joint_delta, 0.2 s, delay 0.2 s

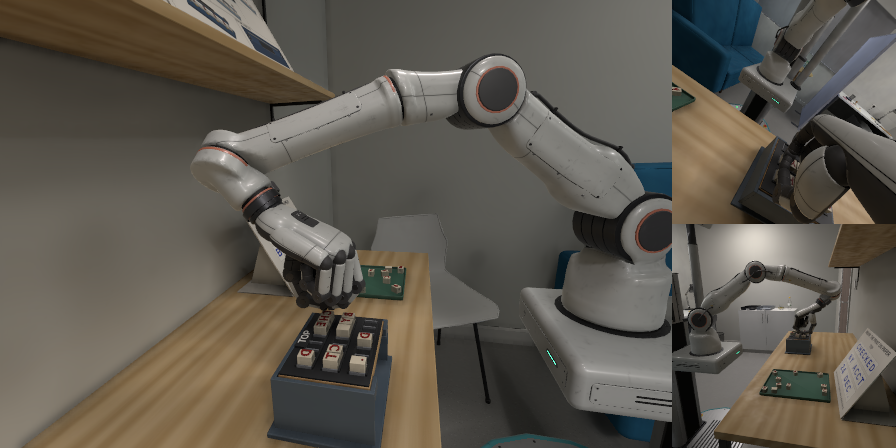R joints -18 45 63 -42 142 144, 559 195 107, -6 0 -100, -100 3 6, 0, tips 25 57 154, 28 73 156, 9 64 89, -14 60 80, -31 59 72. Torso joints 440. Base. Camera 418 679 379, 24 -94 -24, -97 -24 -3

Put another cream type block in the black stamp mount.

R565420617533436523500t500494501i499508500m500498509r500500505l501498505 B500500500
